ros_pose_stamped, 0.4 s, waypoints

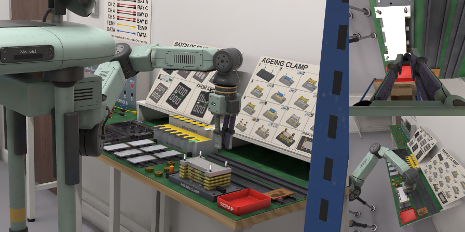R 630 -124 950, 0 1 -100, 100 -8 -1, 16. Base. Camera -547 -1298 1424, 63 74 -23, 77 -64 4
pose: {position: {x: 0.6304, y: -0.1243, z: 0.9498}, orientation: {x: -0.734, y: -0.679, z: 0.000, w: 0.004}}
gripper: {position: 0.0155}
base: {forward: 0.0000, left: 0.0000, turn_left: 0.000}

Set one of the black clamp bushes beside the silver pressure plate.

pose: {position: {x: 0.6298, y: -0.1467, z: 0.9268}, orientation: {x: -0.735, y: -0.678, z: 0.000, w: 0.000}}
gripper: {position: 0.0118}
base: {forward: -0.0002, left: 0.0002, turn_left: 0.000}
